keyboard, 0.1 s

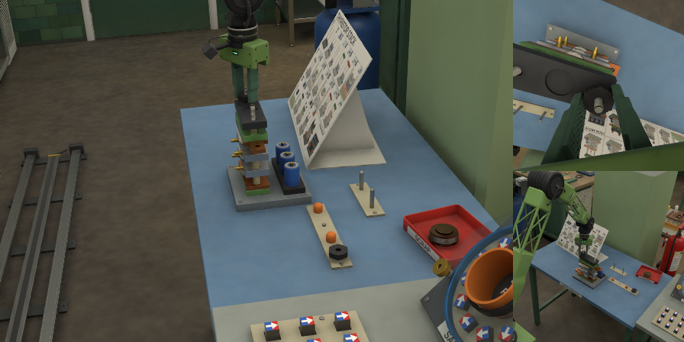R -52 594 1480, -1 100 0, -67 -1 74, 34. Base. Camera 793, -2 46 89, 100 5 0

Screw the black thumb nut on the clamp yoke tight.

> z11
